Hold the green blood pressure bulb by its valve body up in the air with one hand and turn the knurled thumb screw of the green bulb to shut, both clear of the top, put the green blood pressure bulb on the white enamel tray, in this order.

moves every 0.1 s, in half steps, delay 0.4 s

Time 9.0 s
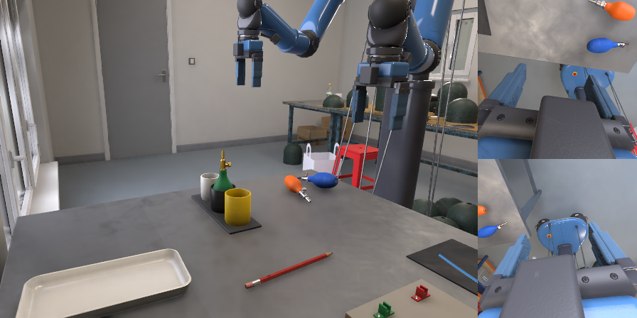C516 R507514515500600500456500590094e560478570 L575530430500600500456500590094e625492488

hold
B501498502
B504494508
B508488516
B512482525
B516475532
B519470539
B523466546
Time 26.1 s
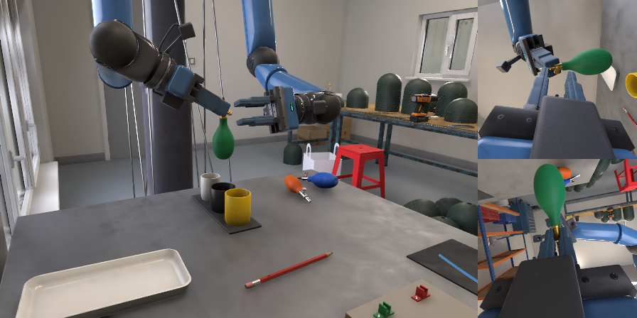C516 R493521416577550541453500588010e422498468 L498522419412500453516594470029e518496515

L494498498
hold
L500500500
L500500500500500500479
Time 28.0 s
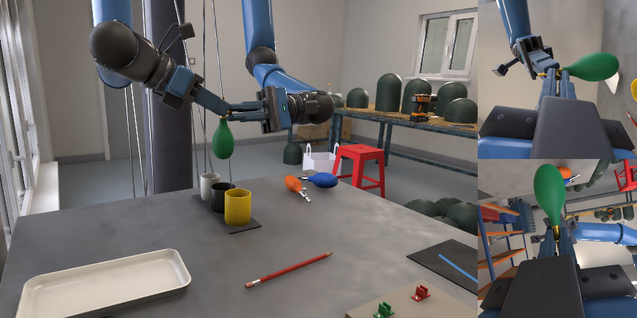C516 R493521416577549541453500588010e422498468 L495522417412500453516594470009e517496515

L500498500481500490500
L500498500461500481500
L500498502436500467500
L500498502417500457500
L498498502411502453500
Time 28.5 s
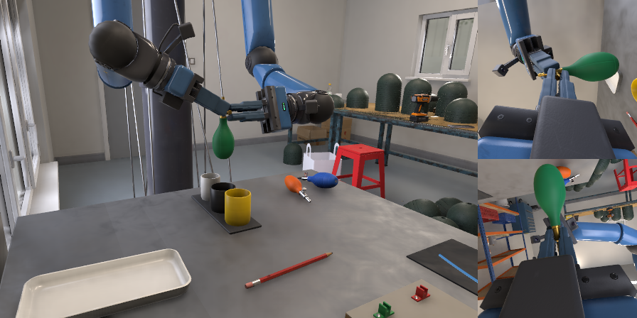C516 R493521416577549541453500588010e422498468 L495522417412501453520591464009e517496515

L498498500409502453500
L500498500409502453500
L500498502409502453500
L500498502408500451500
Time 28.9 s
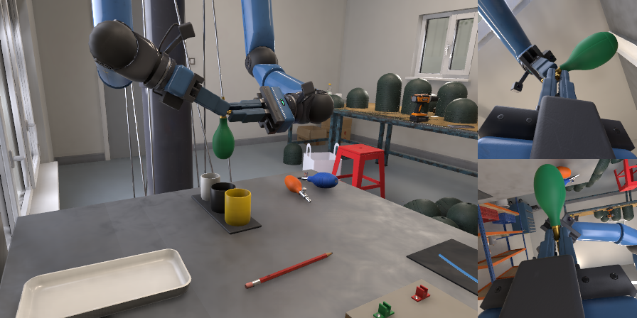C516 R493521416577550541453500588010e422498468 L495522417412500452539557428009e517496515

L500498502407500453500
L500498500409502453500
L500498500410502451500
L500498500410500451500
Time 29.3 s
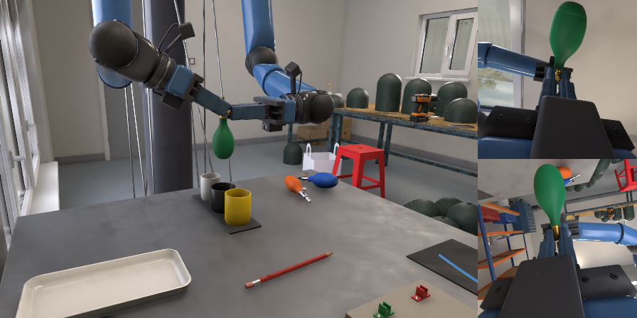C516 R493521416577549541453500588010e422498468 L495522417412501453545473415009e517496515

L500500500409500453500
L500498500409502453500
L500498502411502453500
L500498502421500458500
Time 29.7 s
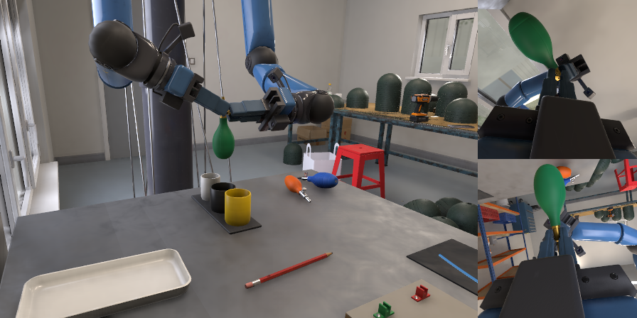C516 R493521416577549541453500588010e422498468 L495522417412501453526418449009e517496515

L500498500433500465500
L500498500448500474500
L500498500463500481519
L500498500481500490500
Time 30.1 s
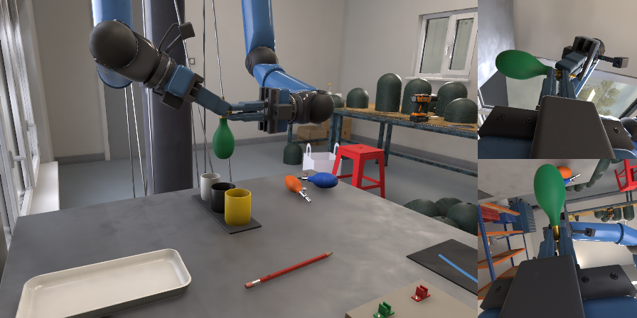C516 R493521416577549541453500588010e422498468 L495522417412501453489403519009e517496515

hold
hold
hold
hold
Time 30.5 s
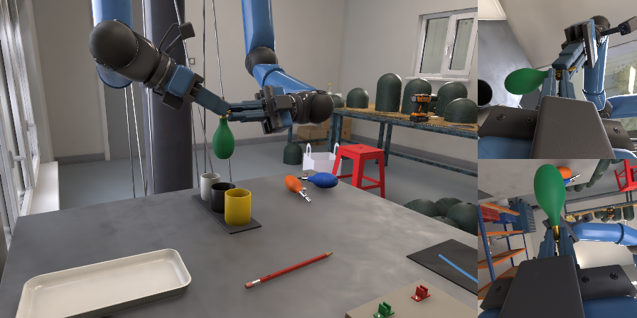C516 R493521416577549541453500588010e422498468 L495522417412501453475414545009e517496515

L500500502
L508500507
L519500512
L533500517
L540500521
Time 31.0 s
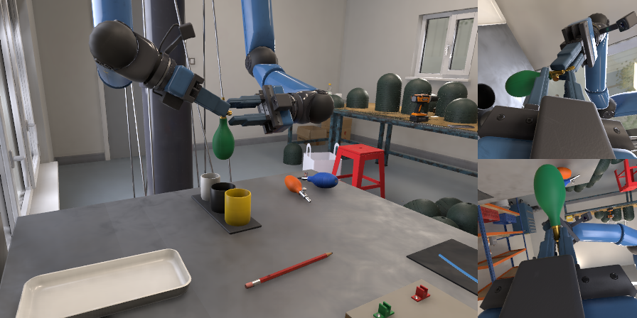C516 R493521416577550541453500588010e422498468 L495522417412500453475415546028e517496515

L536500521
L525498514
hold
L502500502
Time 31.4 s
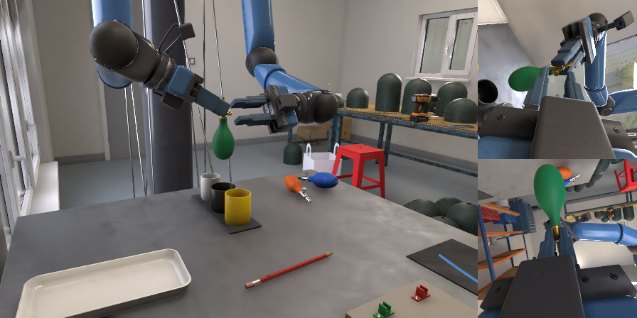C516 R493521416577550541453500588010e422498468 L500522420412500452475415546028e518496516

hold
hold
R498500496498502502500
R495504490492502505500
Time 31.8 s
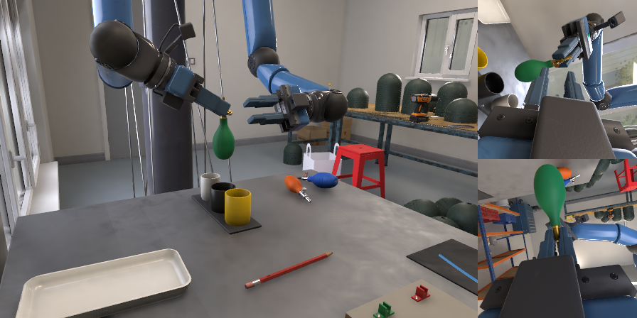C516 R493521416577550541453500588010e422498468 L505522423412500452475415546028e519497517

R489506481485504511500
R486510473479506514500
R485514467475506518500
R483514461472506520500
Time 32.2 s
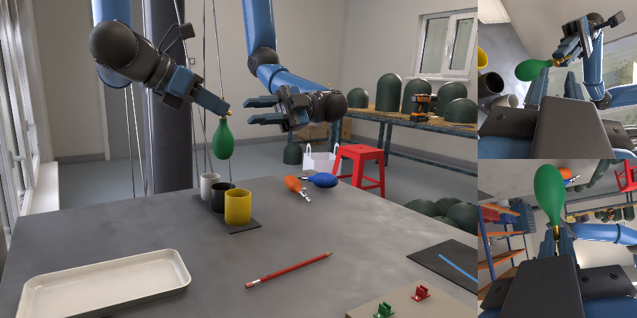C516 R492522415576552539454502589010e422498468 L505522423412500453475415546028e519497517

R481514458472506522500
R481516456472506522500
R480518454472506524500
R480520452474506524500
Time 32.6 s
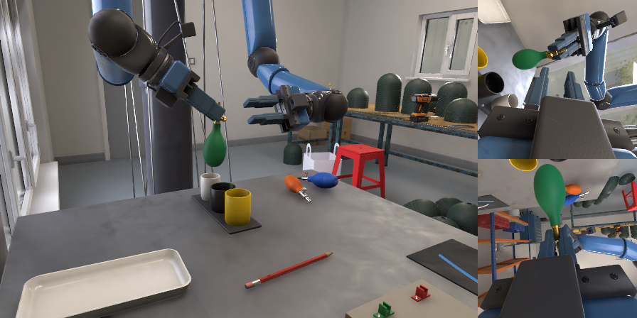C516 R490524409571566527456511589010e422498468 L505522423412500453475415546028e519497517

R478522450476504526500
R478524448476502528500
R478524446478502528500
R476524446478502528500
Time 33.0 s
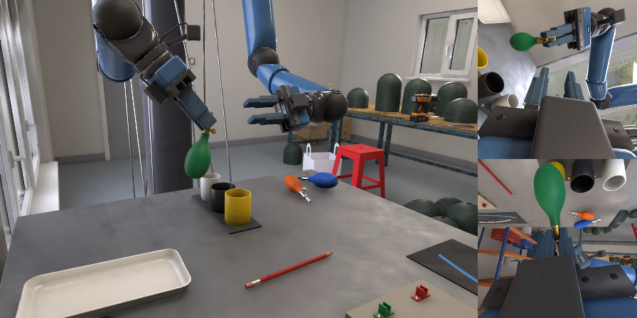C516 R485528398557582506457523588010e423498467 L505522423412500453475415546028e519497517

R474524444480500530500
R474526444482500531500
R474528444483500533500
R474528444485498533500
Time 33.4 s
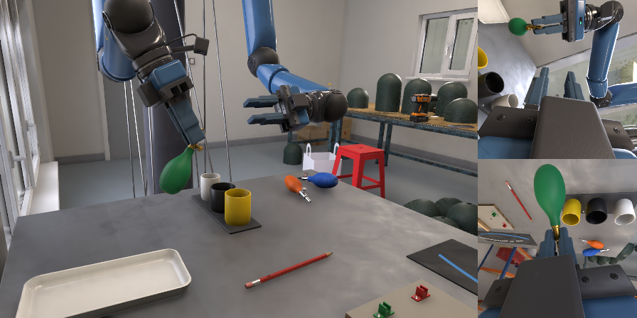C516 R480533388541591493454528584010e425498463 L505522423412500453475415546028e519497517

R474526444487496533500
R472526446489496535500
R472524448491496535500
R472526450493496536500
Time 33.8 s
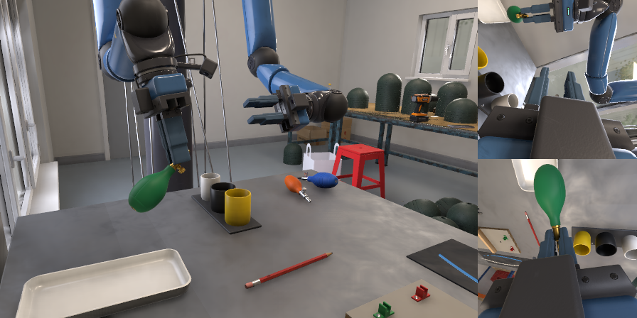C516 R475540375518596480447527580010e429497456 L505522423412500452475415546028e519497517

R474528452495494536500
R475534456495494534500
R479546466493496534500
R484558479490496531500
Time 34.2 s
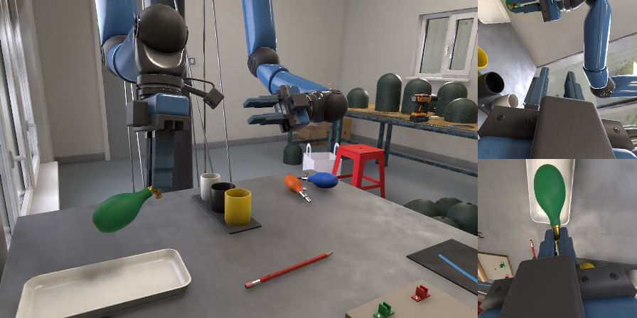C516 R468546361490596473437515576010e435494447 L505522423412500452475415546028e519497517

R493562491488496525500 L500498500
R498558500488496519500
R500542502491498511500
R500526502494498506500
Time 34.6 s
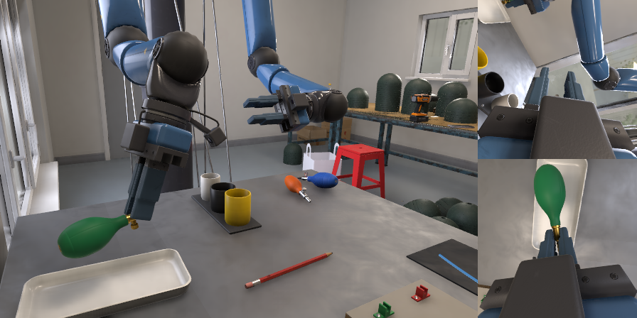C516 R464555354470590469433503574010e441490440 L505522423412500452475415546028e519497517

R500510502
R500502502
hold
hold
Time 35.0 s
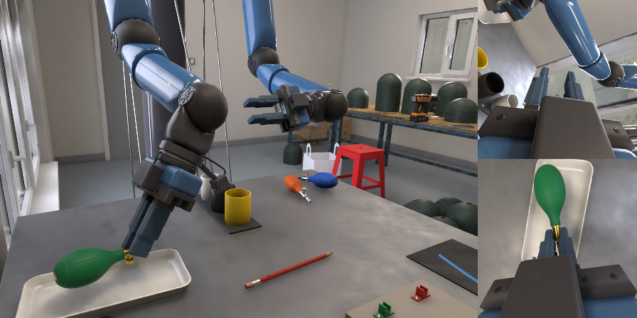C516 R463566353459582461430500572010e445488437 L505522423412500453475415546028e519497517

R500500500
R500504500
R498508500
R498510502
R500508502
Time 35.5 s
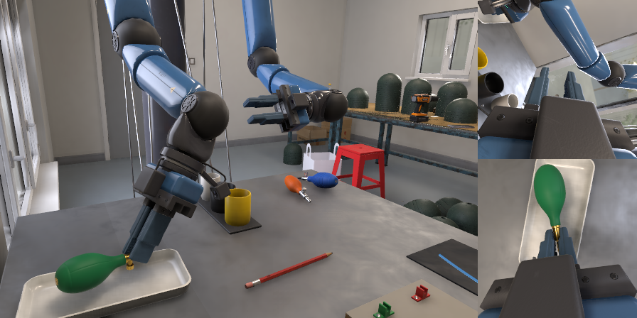C516 R463567353459582460430500572010e445488437 L505522423412500453475415546028e519496517

R500510500
R500510500
R500508502
R500508500
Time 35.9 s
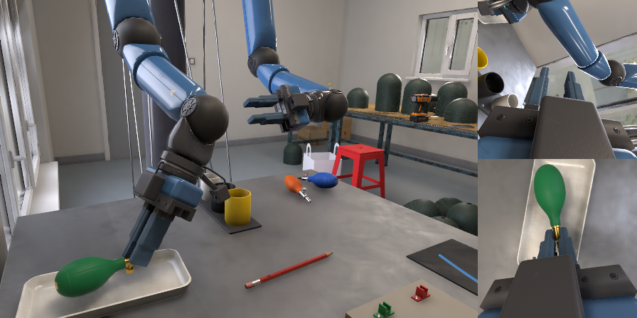C516 R463569353459582460430500572010e445487437 L505522423412500453475415546028e519496517

R500508500
R500508500
R500508500
R500498500
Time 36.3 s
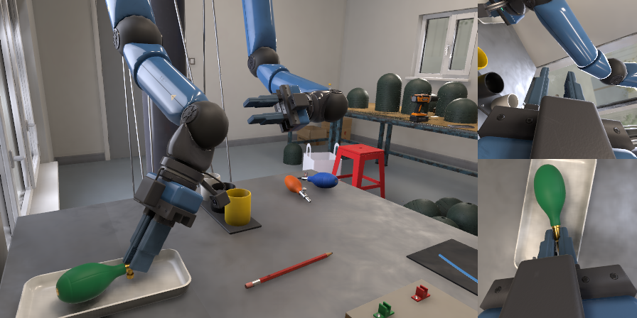C516 R463571353459582460430500572010e446486435 L505522423412500453475415546028e519497517

hold
hold
hold
R500500502
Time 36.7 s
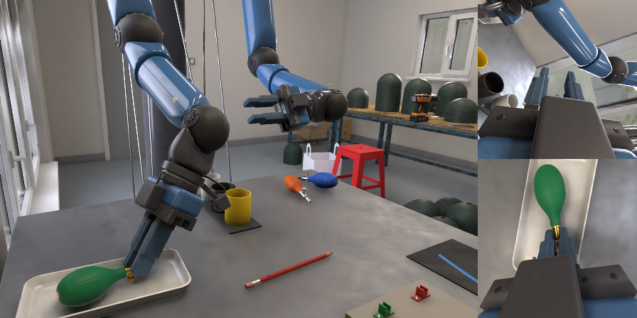C516 R463572353459582460430500572010e447486435 L505522423412500453475415546028e519496517

hold
R500500502500500500520
hold
hold
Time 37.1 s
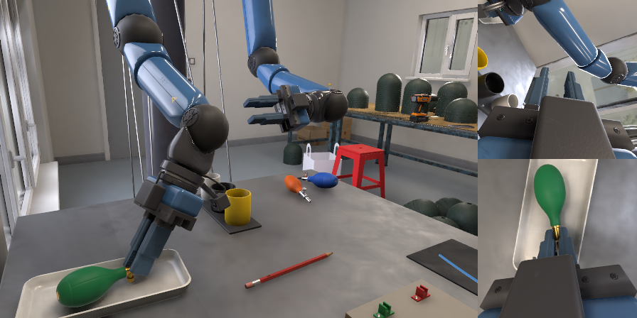C516 R463572353459582460430500572010e447486435 L505522423412500453475415546028e519497517

hold
hold
hold
R500496500
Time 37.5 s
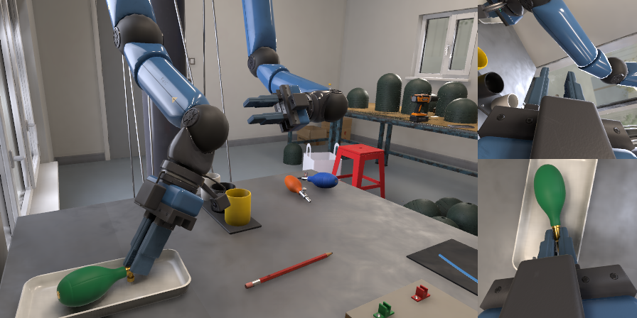C516 R463572353459582460430500572021e447486435 L505522423412500453475415546028e519496517

R502490502
R504480504
R508460507
R511446511
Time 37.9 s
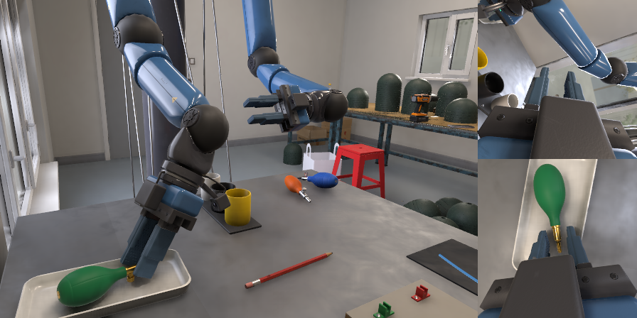C516 R463571353459582460430500572030e447486435 L505522423412500453475415546028e519496517

R513436513
R513432515
R513434513
R511444511500502502500
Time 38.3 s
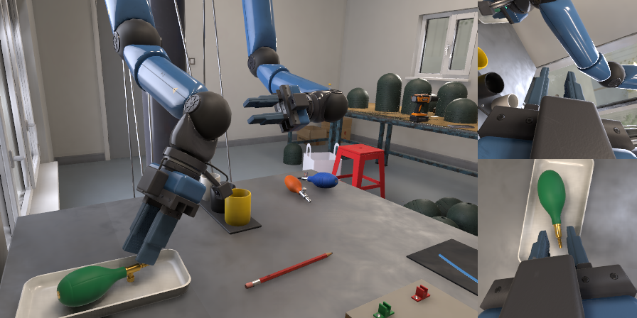C516 R465562355460582460430500572030e444489440 L505522423412500453475415546028e519496517

R508460507
R504476504
R502488502
hold
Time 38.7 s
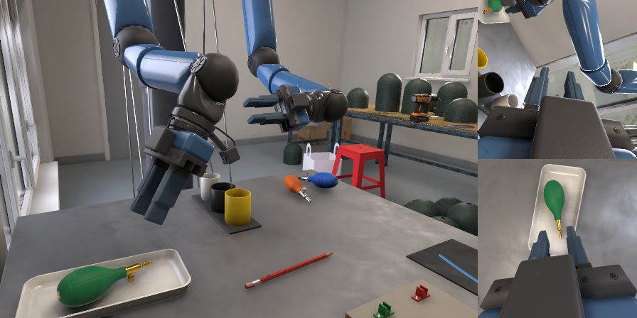C516 R467550358459582460431500572030e443491444 L505522423412500453475415546028e519496517

hold
hold
hold
hold
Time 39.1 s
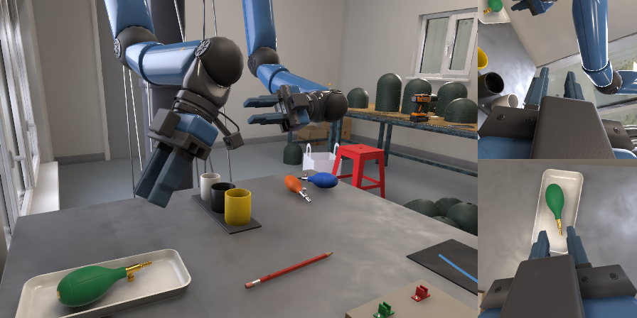C516 R468546358459582460431500572030e443491444 L505522423412500453475415546028e519496517

hold
hold
hold
hold
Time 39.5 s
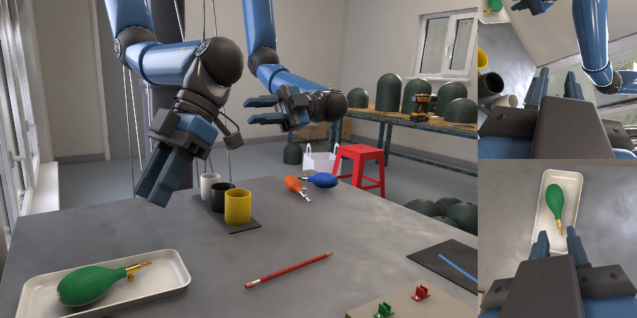C516 R468546358459582460431500572030e443491444 L505522423412500453475415546028e519496517

hold
hold
hold
hold
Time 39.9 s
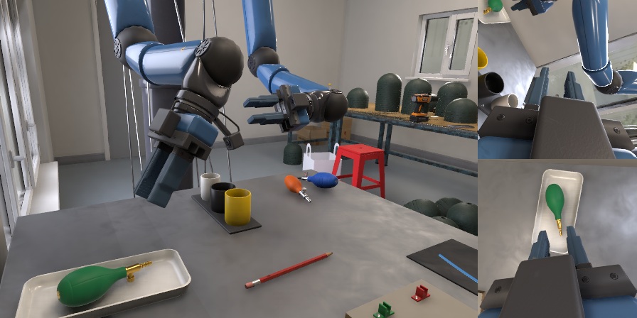C516 R468546358459582460431500572030e443491444 L505522423412500453475415546028e519497517

done
